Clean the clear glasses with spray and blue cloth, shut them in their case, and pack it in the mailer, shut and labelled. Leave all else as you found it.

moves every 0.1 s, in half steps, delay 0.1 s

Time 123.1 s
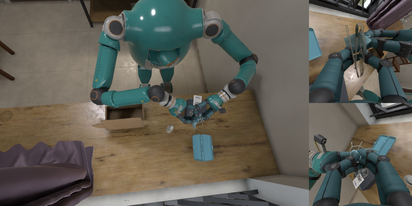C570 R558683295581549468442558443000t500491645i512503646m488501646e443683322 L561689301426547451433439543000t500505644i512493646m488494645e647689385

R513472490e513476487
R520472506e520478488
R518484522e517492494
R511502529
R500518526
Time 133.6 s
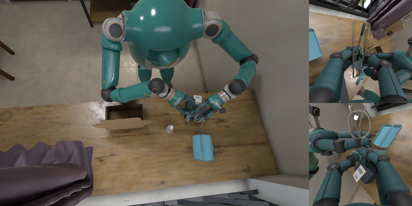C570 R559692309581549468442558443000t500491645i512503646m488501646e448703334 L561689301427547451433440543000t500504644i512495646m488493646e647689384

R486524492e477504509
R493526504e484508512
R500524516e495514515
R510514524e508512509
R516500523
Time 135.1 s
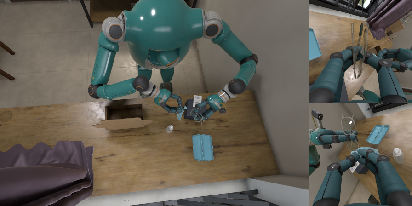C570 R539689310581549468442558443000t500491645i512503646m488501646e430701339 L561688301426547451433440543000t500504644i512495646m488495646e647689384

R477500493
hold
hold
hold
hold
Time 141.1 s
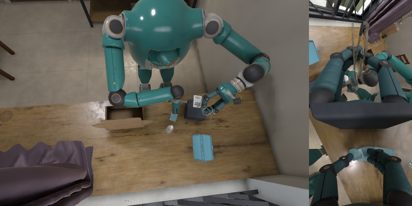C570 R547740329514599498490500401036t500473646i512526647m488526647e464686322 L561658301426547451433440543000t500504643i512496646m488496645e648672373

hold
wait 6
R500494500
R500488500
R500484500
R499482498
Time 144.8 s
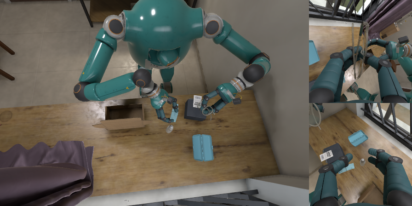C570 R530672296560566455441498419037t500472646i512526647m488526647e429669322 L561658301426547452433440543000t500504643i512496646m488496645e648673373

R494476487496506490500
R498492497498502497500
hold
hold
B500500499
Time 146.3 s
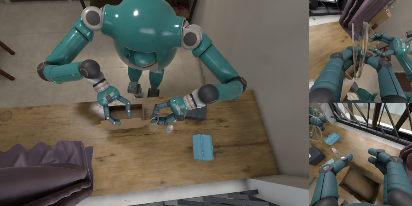C570 R467668293545561435418500443037t500472646i512526647m488526647e380669351 L500658290415547476449440561000t500504643i512496646m488496645e605672333

B502483469
B501490481
hold
hold
hold
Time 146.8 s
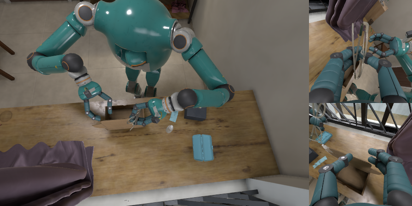C570 R455668295540562432414500449037t500472646i512526647m488526647e371669359 L487658290414547481453440564000t500504643i512496646m488496645e595672326

hold
hold
hold
hold
L525512503505494497500
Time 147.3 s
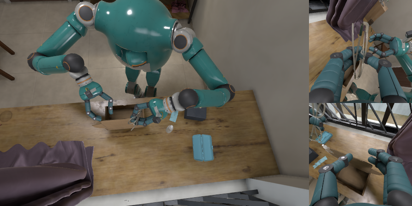C570 R455668295540562432414500449037t500472646i512526647m488526647e371669358 L488658290414547481453440564000t500504643i512496646m488496645e595672326

L554526507509490495500
L575538511513486494500
L584544512516482492500
L589546511516482492500
L589546511516482492500
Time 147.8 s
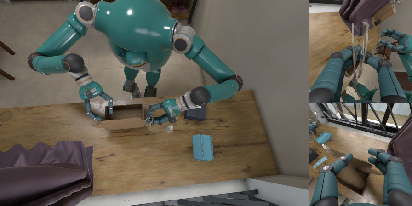C570 R455668295541562432414500449037t500472646i512526647m488526647e371669358 L508669293420555475441435549000t500504643i512496646m488496645e609673343

L592546512518480491500
L592546512517480490500e529518571
L592548512517482490500
L591548510518482491500
L591548510518482491500
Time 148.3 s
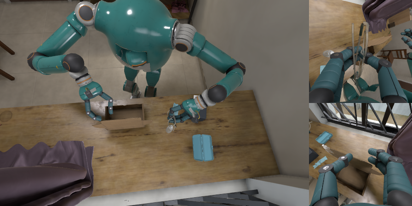C570 R455668295541562432414500449037t500472646i512526647m488526647e371669359 L534682296429565471429434526000t500504643i512496646m488496645e618678364

L591546510517480490500
L591546510517480490500
L591546510518480491500
L591546510518482491500
L591546510518482491500
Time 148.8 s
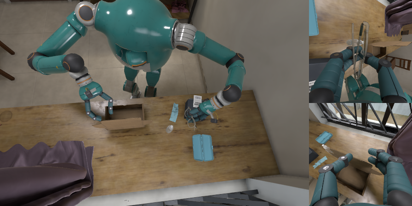C570 R455668295540562432414500449037t500472646i512526647m488526647e371669359 L559695299440575471422438501000t500504643i512496646m488496645e620680379

L592546509515480491500
L592548509515480491500
L590546509518480491500
L591546510518480491500
L591546510517482490500
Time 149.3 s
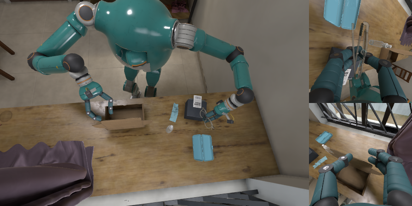C570 R455668295540562432414500449037t500472646i512526647m488526647e371669358 L585708302452584474419446476000t500504643i512496646m488496645e621679389

L592546509517482490500
L590544509516480492500
L588544510515480491500
L582542508515482491500
L571536506514486492500
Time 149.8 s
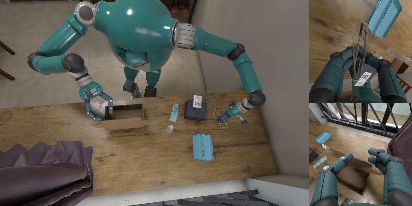C570 R455668295540562432414500449037t500472646i512526647m488526647e371669358 L610721305463591480422458454000t500504643i512496646m488496645e622676390

L561530505512488493500
L547524504509490495500
L525514503505494497500
L507504500
hold
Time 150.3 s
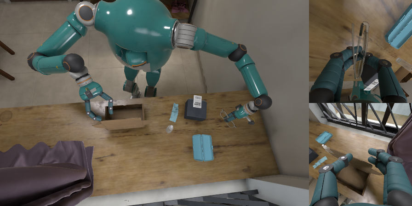C570 R455668295540562432414500449037t500472646i512526647m488526647e371669358 L621727306467593484424464446000t500504643i512496646m488496645e623675388

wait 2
L500498500
L501498497
hold
L500500500
hold
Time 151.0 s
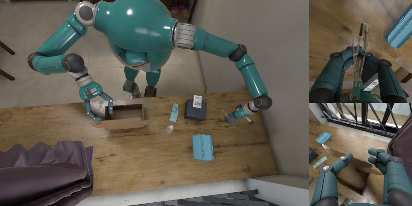C570 R455668295540562432414500449037t500472646i512526647m488526647e371669358 L621727306467593484424464446000t500504643i512496646m488496645e623675387

hold
L500526500508502490500
L500550500516504483500
L501556497515502486500
L502550499509500492500
L501540502
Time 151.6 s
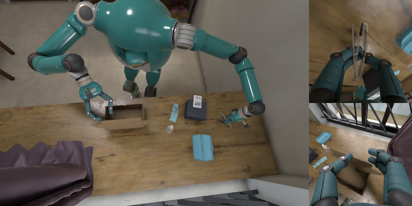C570 R455668295540562432414500449037t500472646i512526647m488526647e371669358 L621738306476597495420477444000t500504643i512496646m488496645e622676383

L500528500
L500516500
L500504500499500498500
hold
hold
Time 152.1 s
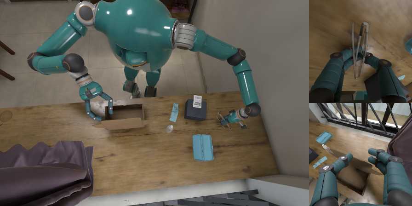C570 R455668295540562432414500449037t500472646i512526647m488526647e371669358 L621742306477597494420478445000t500504643i512496645m488496645e622677383

L500504500
L502506499
hold
Li500506498
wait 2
L500502500507500489500t500495498i500503499m500504498
L500498500513500478500t500501500i500501500m500501500
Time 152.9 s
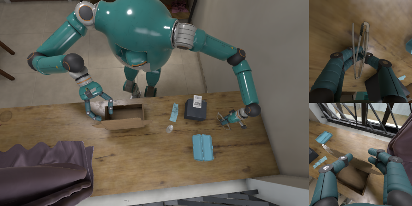C570 R455668295540562432414500449037t500472646i512526647m488526647e371669358 L621742306480598496419481444000t500504644i512497645m488496645e622677382

L504498502510500482500t500501500i500498500m500498500
L505500504506500491500t500503500i500497500m500497500
L505500504502500496500t500503500i500496500m500496500
L504500502502500496500t500509500i500490500m500491500
L504500502502500496500t500521501i500481501m500483501
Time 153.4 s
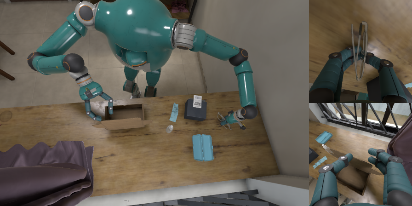C570 R455668295540562432414500449037t500472646i512526647m488526647e371669358 L623742307490599502418493443000t500509644i512493645m488492646e622674380

L504498502502500496500t500530500i500472501m500477501
L505500504t500530499i500476501m500481501
Lt500523498i500479500
L501502502502500499500t500514499i500485500
L501502502501500497500i500489501
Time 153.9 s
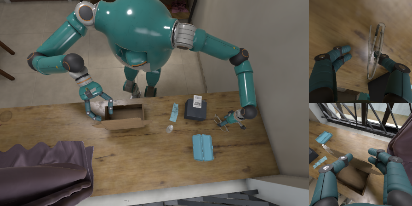C570 R455668295540562432414500449037t500472646i512526647m488526647e371669358 L623742308492600503418495443061t500545643i512465645m488469647e623673379

L497502499501500497500t500501501m500499500
L496502498t500496501
L495502499t500493501i500499501
L495502499t500492501i500501501
L492502498t500492501i500504501
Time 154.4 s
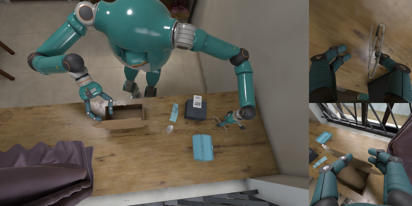C570 R455668295540562432414500449037t500472646i512526647m488526647e371669358 L622742307494600504418497443061t500541645i512459646m488468647e623673379

L491500496t500492501i500506501
L493490497t500493501i500508501
L496476498t500495501i500508501
L499468498t500496501i500505500
L500468500t500498500
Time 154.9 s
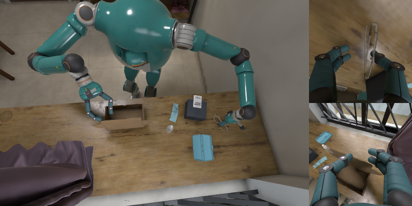C570 R455668295540562432414500449037t500472646i512526647m488526647e371669358 L621737307494600504418497443047t500532646i512467647m488468647e623671379

L500480500i500501499
hold
Lt500501500
hold
L500502500t500500499i500501500m500501500
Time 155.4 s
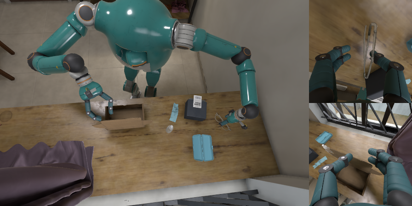C570 R455668295540562432414500449037t500472646i512526647m488526647e371669358 L621735307493600504418497443046t500532646i512468647m488468647e623670379

L500510500502500496500
L500520500506500494500
L499522498505500492500
L499518498505500492500
L500514500505500492500
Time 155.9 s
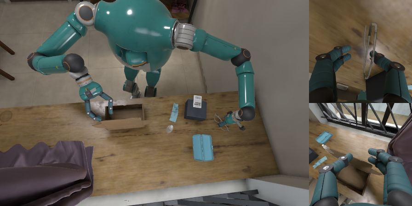C570 R455668295540562432414500449037t500472646i512526647m488526647e371669358 L621739307499600508418503444045t500531645i512469647m488469647e623671376

L500512500t500501500
L499510498502500499500
L500508500t500501501
hold
L500502500
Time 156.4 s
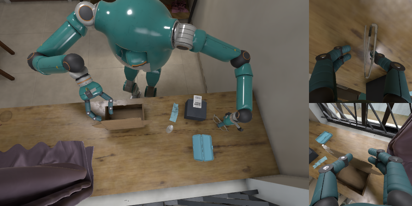C570 R455668295540562432414500449037t500472646i512526647m488526647e371669358 L621741307501600509418506444046t500532645i512469647m488469647e622671375

L496502498
L492502495
L489502493
L488502491
L487502489t500502500
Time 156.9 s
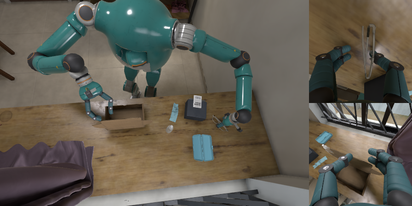C570 R455668295540562432414500449037t500472646i512526647m488526647e371669358 L619741305501600509418506444044t500531646i512469647m488469647e622672374

L485502491
L487502489t500503500
L490502492
L493502497
Lt500503501
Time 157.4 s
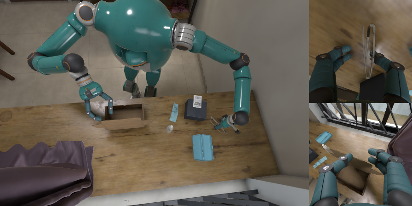C570 R455668295540562432414500449037t500472646i512526647m488526647e371669358 L616742303501600509418506444045t500531645i512469647m488469647e621672371

hold
Lt500503501
L500502500
L500506500
L501510497501500497500
L501508497508500490500
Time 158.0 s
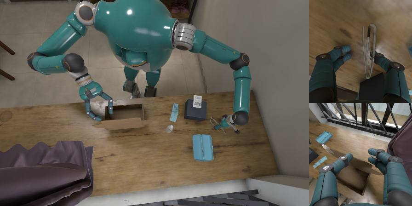C570 R455668295540561432414500449037t500472646i512526647m488526647e371669358 L616742303501600509418506444045t500531645i512469647m488469647e621672371

L499504498515500482500t500504501
L498504497519498477500
L499504498519498477500
L502504499517498478500t500505501
L502504499516498481500
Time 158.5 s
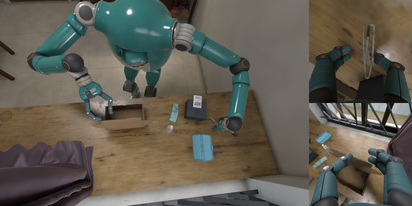C570 R455668295540562432414500449037t500472646i512526647m488526647e371669358 L615740302518596523420528446045t500532645i512469647m488469647e619671361

L503506501511500487500
hold
Lt500504502
L505510501
hold
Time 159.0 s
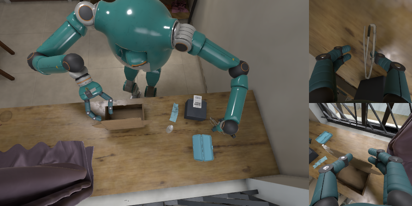C570 R455668295540561432414500449037t500472646i512526647m488526647e371669358 L615739302523594526422534448046t500532645i512469647m488469647e618671358

L502512499500498500500
L499512498498498504500
L498512497494498506500
L496512493495500508500
L494512494495500508500
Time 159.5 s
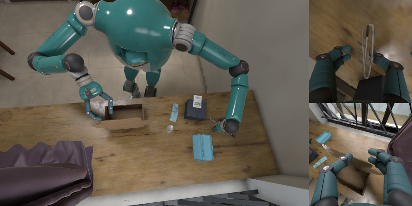C570 R455668295540562432414500449037t500472646i512526647m488526647e371669358 L614740301518596523420528446042t500528645i512469647m488469647e618671360

L491512494494500509500t500509501
L491510494494500509500t500510501
L492510495495500508500t500512502
Lt500512502
Lt500512502
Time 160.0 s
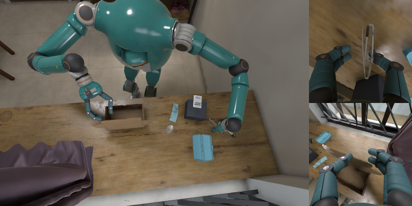C570 R455668295540562432414500449037t500472646i512526647m488526647e371669358 L612741300512598518419520445043t500529645i512469647m488469647e619672362

Lt500513502
hold
Lt500513502
L498504501t500513502
L499500503t500516501i500498500m500498500
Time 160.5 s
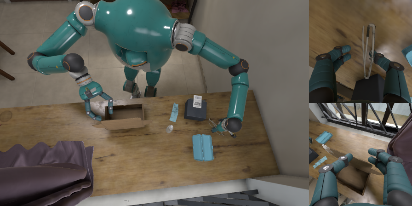C570 R455668295540562432414500449037t500472646i512526647m488526647e371669358 L612740300512598518419520445046t500532646i512469647m488469647e619672362

L510500508t500515500
L522500517t500514499i500495500m500495500
L531502523
L536502528t500506499i500494500m500494500
L536502528t500501500
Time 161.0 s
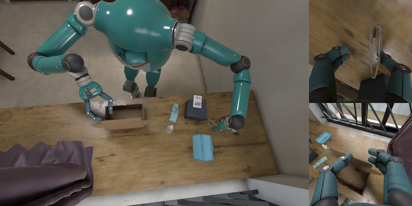C570 R455668295540562432414500449037t500472646i512526647m488526647e371669358 L618740304511598518419519445069t500550645i512464647m488465647e621669367

L531502523t500501500i500494500m500494500
L525502518t500498501
L518504515500500500500t500499500i500494500m500494500
L512504509499500503500t500498501i500496500
L509506506496500505500t500499500i500495500m500494500
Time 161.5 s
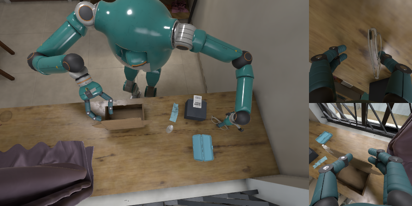C570 R455668295540562432414500449037t500472646i512526647m488526647e371669358 L624740309510598517419518445077t500551645i512457647m488457647e622668372

L507506503494500506500i500496500m500496500
L504506502496500505500t500501500i500494500m500494500
L503506501497500507500m500496500
L501506502495500508500t500503501i500496500m500496500e502502511
L500506500494500506500t500504501i500496500m500496500
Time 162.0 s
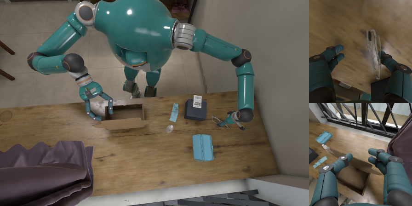C570 R455668295540562432414500449037t500472646i512526647m488526647e371669358 L625741309504599512418510444084t500552645i512451647m488451647e623669376

L497504499496500505500
L495504496t500504500
L494504494499500503500
L495504496
hold
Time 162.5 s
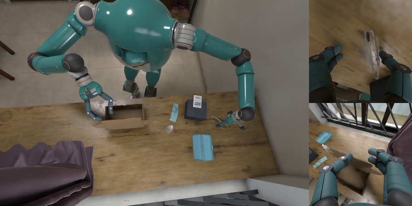C570 R455668295540562432414500449037t500472646i512526647m488526647e371669358 L624741308500600509418505444089t500554646i512448647m488448647e623670377

hold
L488498496500492496500t500497500i500502500m500503500
L479492492497482495500t500496500m500502500
L479482492496480493500t500491500i500506500m500506500
L481474495496480493500t500490500i500507500m500506500
L481474495495480496500t500499500i500503500m500502500
